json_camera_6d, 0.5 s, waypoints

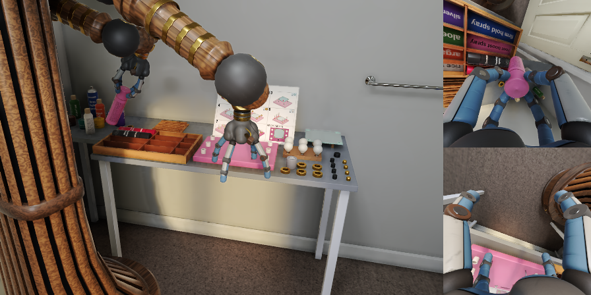R 66 66 1239, -2 92 40, -84 -23 50, 195, tips 0 -110 179, 109 0 179, 0 109 179, -109 0 179. L -434 -256 1528, -50 74 45, -57 11 -81, 46, tips 0 33 178, 34 0 178, 0 -33 178, -31 0 178. Base. Camera 653, 2 -92 -40
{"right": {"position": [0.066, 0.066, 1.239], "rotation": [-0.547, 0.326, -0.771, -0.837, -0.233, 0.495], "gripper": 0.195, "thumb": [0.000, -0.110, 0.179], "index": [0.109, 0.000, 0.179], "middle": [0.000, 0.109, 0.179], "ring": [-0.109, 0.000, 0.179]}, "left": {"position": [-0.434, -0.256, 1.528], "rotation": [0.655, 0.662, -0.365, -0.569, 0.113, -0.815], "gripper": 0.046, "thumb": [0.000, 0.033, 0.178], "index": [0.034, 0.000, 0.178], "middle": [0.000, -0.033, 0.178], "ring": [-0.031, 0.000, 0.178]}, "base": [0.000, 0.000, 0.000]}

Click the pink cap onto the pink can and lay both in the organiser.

{"right": {"position": [0.067, 0.066, 1.239], "rotation": [-0.547, 0.327, -0.771, -0.837, -0.232, 0.495], "gripper": 0.195, "thumb": [0.000, -0.110, 0.179], "index": [0.109, 0.000, 0.179], "middle": [0.000, 0.109, 0.179], "ring": [-0.109, 0.000, 0.179]}, "left": {"position": [-0.411, -0.197, 1.525], "rotation": [0.400, 0.746, -0.533, -0.671, -0.159, -0.725], "gripper": 0.031, "thumb": [0.000, 0.016, 0.170], "index": [0.008, -0.001, 0.166], "middle": [0.000, -0.007, 0.165], "ring": [-0.005, 0.000, 0.164]}, "base": [0.000, 0.000, 0.000]}
